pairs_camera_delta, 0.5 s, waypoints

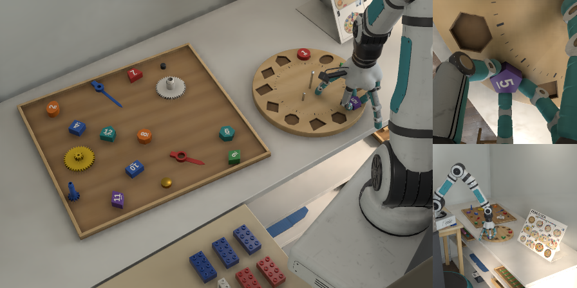R 354 -112 1713, 0 60 80, 63 -62 47, 31, tips 0 -21 146, 89 -29 145, 14 20 147, -14 20 147, -89 -29 146. Base. Camera 1316, 2 -61 -79

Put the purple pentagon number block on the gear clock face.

position x=+0 y=+1 z=+0 rotation rx=+0.0 ry=+0.0 rz=+0.0 grip=+8 thumb thumb_x=+0 thumb_y=-6 thumb_z=+0 index index_x=+1 index_y=+0 index_z=+0 middle middle_x=+2 middle_y=+3 middle_z=-1 ring ring_x=-2 ring_y=+3 ring_z=+0 little little_x=+0 little_y=+0 little_z=+0 | base forward=+0 left=+0 turn_left=+0.0
